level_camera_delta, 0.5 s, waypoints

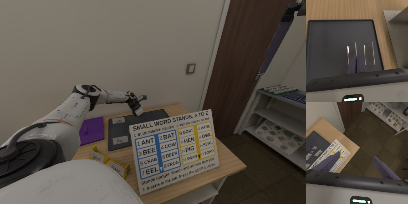R 348 66 259, 27 91 31, 75 0 -66, 128. L -21 545 631, 52 85 1, 32 -19 -93, 2. Base. Camera 587, 0 50 87, 100 0 0

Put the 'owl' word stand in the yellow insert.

R500500499 L465433467498510502498 B500500500
